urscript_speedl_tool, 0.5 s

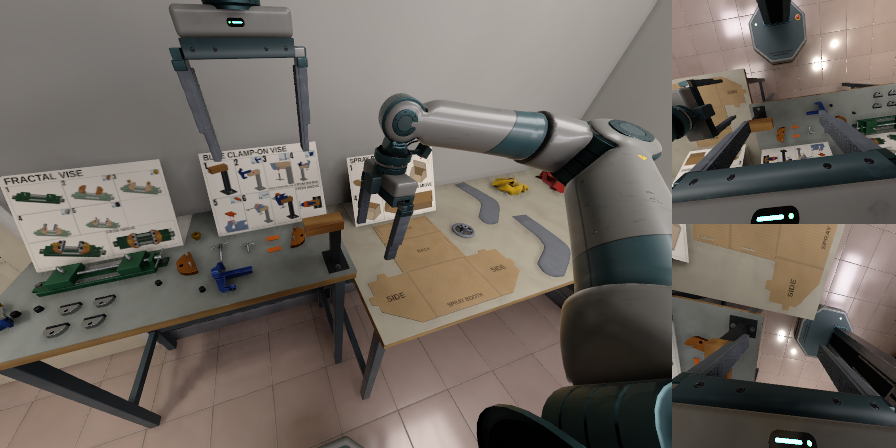R 93 368 401, -8 99 -7, 36 -4 -93, 128. L -121 140 366, 0 100 0, -95 0 -30, 128. Base. Camera 1484, 0 64 77, 100 0 0

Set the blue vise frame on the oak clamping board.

speedl(in_tool([-0.013, -0.008, -0.008, 0.05, 0.14, 0.10]), a=5) # right
rq_move(0) # right
speedl(in_tool([0.000, 0.000, 0.000, 0.00, 0.00, 0.00]), a=5) # left
rq_move(0) # left
set_base([0.000, 0.000, 0.000])
